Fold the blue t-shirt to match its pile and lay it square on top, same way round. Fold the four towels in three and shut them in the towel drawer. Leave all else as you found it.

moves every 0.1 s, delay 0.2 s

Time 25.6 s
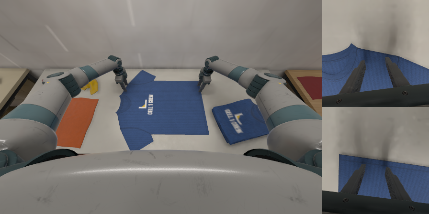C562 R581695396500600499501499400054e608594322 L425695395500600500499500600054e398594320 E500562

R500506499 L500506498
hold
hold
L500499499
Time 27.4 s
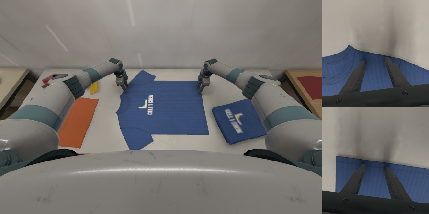C562 R581699396500600500501500400054e606596322 L425699395500600500499500600054e400597320 E500562

R499502499 L500502499
R499502499 L500502499
L500502499
R500500499 L500503498
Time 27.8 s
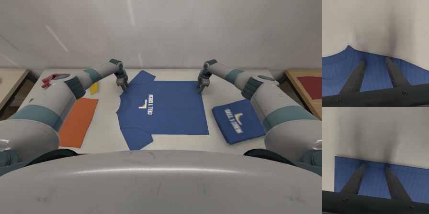C562 R581700396500600499501499400054e605597322 L425700395500600500499500600054e401598320 E500562

R500500499 L500503498
R500501499 L500503498
hold
hold
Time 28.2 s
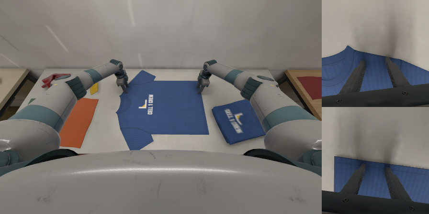C562 R581701396500600500501500400054e604597322 L425701395500600500499500600054e402598320 E500562

hold
hold
R500501499
hold
R500502499 L500502498
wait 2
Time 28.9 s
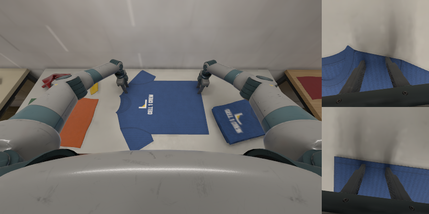C562 R581701397500600500501500400054e604598323 L425701396500600500499500600054e403598321 E500562

R500501498500500500493 L500502499500500500493
hold
R500502498
hold
R500502498500500500496 L500502498500500500496
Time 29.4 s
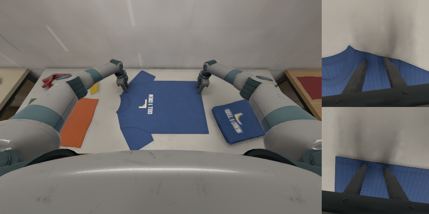C562 R581701397500600500501500400047e604598323 L425701396500600500499500600047e403598321 E500562

hold
hold
hold
R500502498500500500494 L500502498501500501494
hold
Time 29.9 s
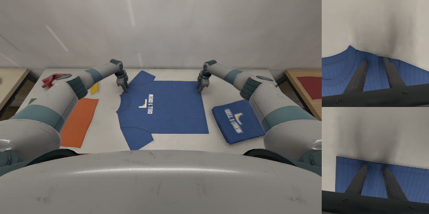C562 R581701397500600500501500400044e604598323 L425701396500600500499500600043e403598321 E500562

hold
L500502499500500500500
R500501498500500500495 L500502499500500500495
R500502498
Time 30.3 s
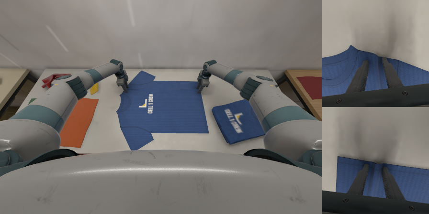C562 R581701397500600500501500400038e604598323 L425701396500600500499500600037e403598321 E500562

hold
hold
R500502498500500500494 L500501498500500500495
L500502498
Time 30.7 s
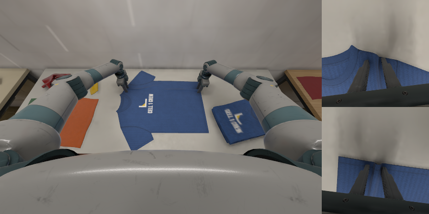C562 R581701397500600500501500400033e604598323 L425701396500600500499500600033e403598321 E500562

hold
hold
R501502498499500500496 L500502498500500500494
hold
hold
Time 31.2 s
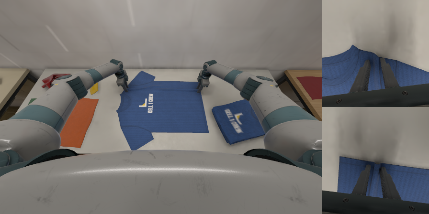C562 R581701397500600500501500400024e604598323 L425701396500600500499500600022e403598321 E500562

hold
R501502498500500500493 L500502499500500500495
hold
hold
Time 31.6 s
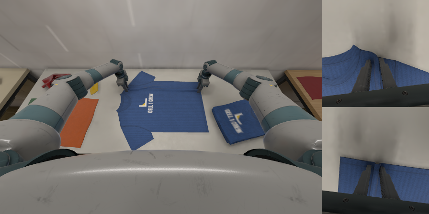C562 R581701397500600499501499400017e604598323 L425701396500600500499500600018e403598321 E500562

hold
R500502498500500499496 L499502498501500500494
hold
L499502498
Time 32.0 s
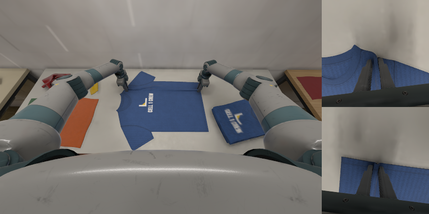C562 R581701397499600500501500400014e604598323 L425701396500600500499500600012e403598321 E500562

R501502498500500500500
R501502498500500500493 L500502498500500501495
R501501498500500500493
R501502498500500500503 L500502498500500500503
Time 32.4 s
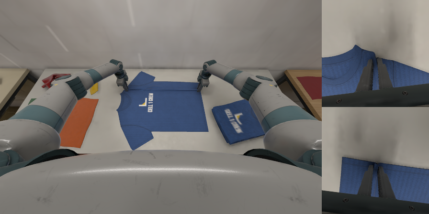C562 R581701397500600500501500400006e604598323 L425701396500600501499499600006e402599321 E500562

hold
R500502498500500500495 L499502498500500500495
hold
hold
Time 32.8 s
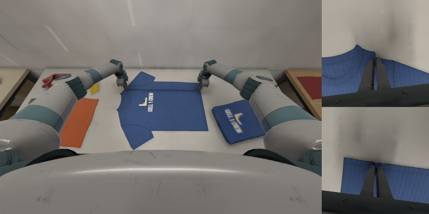C562 R581701397500600500501500400006e604598323 L425701396500600501499499600007e402598321 E500562

L500503498
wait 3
L499502498
hold
hold
R501500498 L500501498
R501498498 L500499498
R501494498 L500494498
R500489498 L499489498
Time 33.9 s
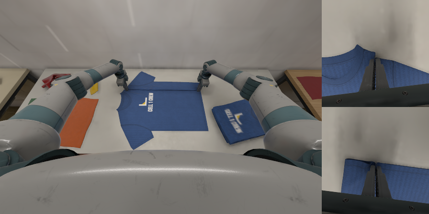C562 R581701397500600500501500400004e604598323 L425701396500600501499499600003e402599321 E500562

R500483498 L499483497
R500478498 L499478497
R501473498 L500473497499500500500
R501469499 L500469498
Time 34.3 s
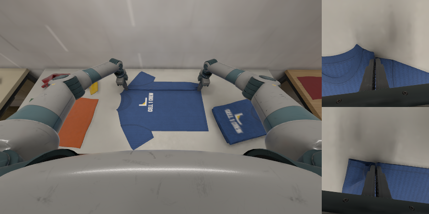C562 R581698396500600500501500400004e606596322 L425699395500600501499499600003e400597320 E500562

R500464499 L500465498
R500460500 L500460499
R500455499501500500500 L500455499502500500500
R500452500504500500500e519477499 L499452499504500500500e480477499
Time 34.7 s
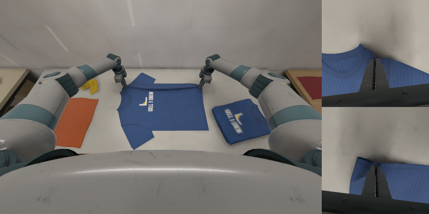C562 R581689396500600500501500400004e611592321 L425689395500600500499500600003e395593320 E500562

R500449500505500500500 L500449499505500500500
R500448500506500500500 L500448500505500500500
R500448501505500500500 L500448501505500500500
R500448502506500500500 L500448502506500499500
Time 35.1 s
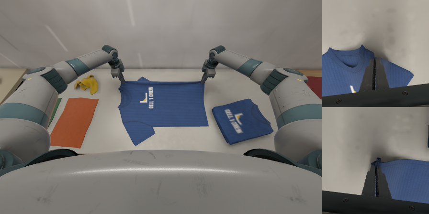C562 R581674397500600504501504400004e619584320 L425674395499600504499496600003e387586318 E500562

R500448502506500500500 L500448502506500499500
R500448502506500500500 L500448503506500500500
R500447503506500500500 L500447503506500500500
R500447504506500500500e509476500 L500447503506500500500e491476501
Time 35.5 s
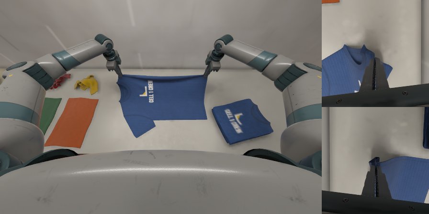C562 R581656398500599511501511401004e626577318 L425657396500599511499489599003e380578316 E500562

R500448504506500500500 L500448504506500500500
R501448504506500500500 L500448504506500500500
R500448505506500500500 L500448505506500500500
R500448506506500500500 L500448506506500500500
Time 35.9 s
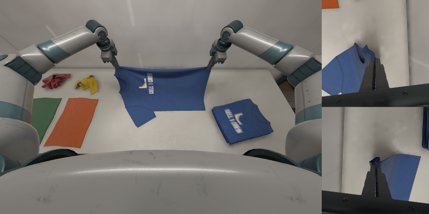C562 R581639399500598518501518402004e630569317 L425639398499598518499482598003e376570316 E500562

R500447508506500500500 L500447508507500500500
R500447509507500500500 L500448509507500500500
R500448510507500500500 L500448511507500500500
R500448512507500500500 L500448513507500500500e503478505
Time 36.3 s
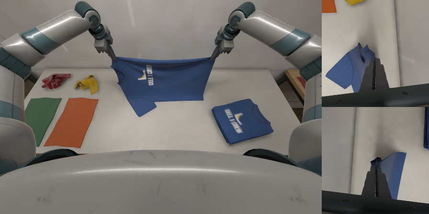C562 R581621402500597525501525403004e633562317 L425621400500597525499475597003e373563315 E500562

R500450513507500500500 L500450514506500500500e505475507
R500451515507500500500e495478506 L500450515507500500500e506478507
R500453515507500500500 L500453515507500500500e507481507
R500454516507500499500e495485504 L500455515507500500500e508482507
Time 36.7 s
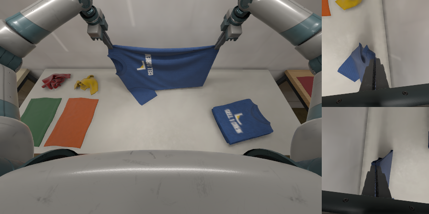C562 R581604406499595532501532405004e633556317 L425605405500595532499468595003e373556316 E500562

R500460515506500499500e491484509 L500460515506500500500
R500463516505500499500e489485509 L500463516506500500500
R500467516505500500500e488484511 L500467516505500500500
R500471516504500500500 L500471516504500501500
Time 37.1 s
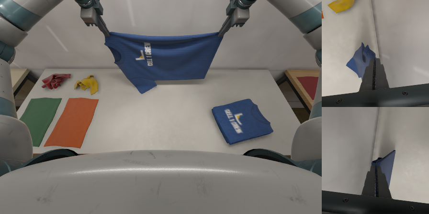C562 R581590412500592539501539408004e631549319 L425590410500592539499461592003e375549318 E500562

R500475516504500500500 L500475516504500501500
R501478515504500500500 L500478515
R500481513 L500481513503500500500
R500484511503500500500 L500484511503500500500
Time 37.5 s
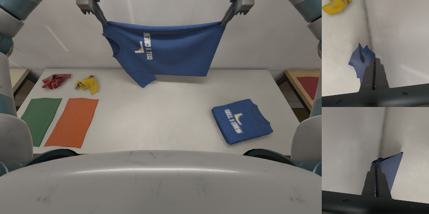C562 R581580417499590543501543410004e628545321 L425580416499590543499457590003e378545320 E500562

R500487509 L500487509
R500489507 L500489507502500500500
R500492504 L500492504
R500495502501500500500 L500495502
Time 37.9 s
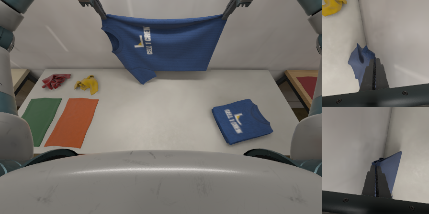C562 R581575422499589546501546411004e626543323 L425575421499589546499454589003e381542322 E500562

R500497500 L500497500501500500500
hold
hold
hold
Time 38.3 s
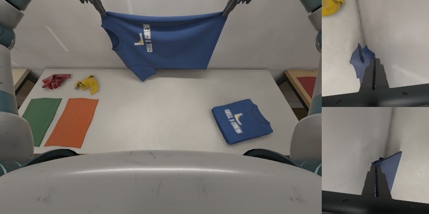C562 R581573424499589546501546411004e625542324 L425573422499589546499454589003e382541323 E500562

L499499499
hold
hold
hold
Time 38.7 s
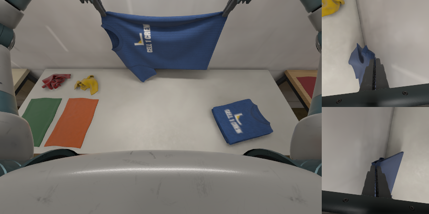C562 R581573424499588547501547412004e625542324 L425573422499588547499453588003e381541323 E500562

hold
hold
hold
hold
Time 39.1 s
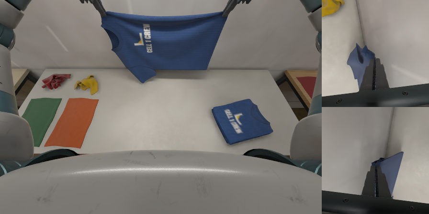C562 R581573424499589546501546411004e625542324 L425573422499588547499453588003e382541323 E500562

hold
hold
hold
hold
